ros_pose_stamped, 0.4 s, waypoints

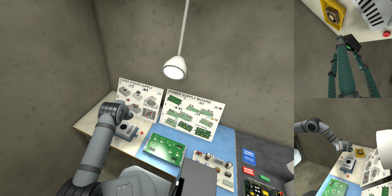R 544 -368 143, 81 -9 -59, -58 5 -81, 70. Base. Camera -25 92 888, 32 -69 -65, -91 -42 0
pose: {position: {x: 0.5444, y: -0.3679, z: 0.1428}, orientation: {x: -0.598, y: 0.660, z: -0.340, w: 0.302}}
gripper: {position: 0.0701}
base: {forward: 0.0000, left: 0.0000, turn_left: 0.000}

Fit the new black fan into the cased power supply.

pose: {position: {x: 0.4232, y: -0.3980, z: 0.1450}, orientation: {x: -0.621, y: 0.638, z: -0.325, w: 0.319}}
gripper: {position: 0.0662}
base: {forward: -0.0001, left: 0.0000, turn_left: 0.000}
